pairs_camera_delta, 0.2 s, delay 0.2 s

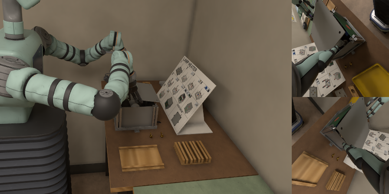R -42 36 1041, 25 97 -8, 20 3 98, 23, tips 46 87 63, 23 117 83, 4 129 86. L -112 -132 1357, 2 44 90, -51 -77 39, 24, tips 47 -87 63, 22 -120 82, 3 -126 87. Base. Camera 708, 8 -89 -46

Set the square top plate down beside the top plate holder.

R: position x=+5 y=+30 z=-60 rotation rx=+0.8 ry=-0.5 rz=+0.0 grip=+6 thumb thumb_x=+1 thumb_y=+0 thumb_z=+0 index index_x=+1 index_y=+9 index_z=-13 middle middle_x=+1 middle_y=+5 middle_z=-8 | L: position x=+6 y=+33 z=-68 rotation rx=-1.0 ry=+0.8 rz=+0.2 grip=+6 thumb thumb_x=+1 thumb_y=+0 thumb_z=+0 index index_x=+2 index_y=-5 index_z=-7 middle middle_x=+1 middle_y=-7 middle_z=-8 | base forward=+0 left=+0 turn_left=+0.0
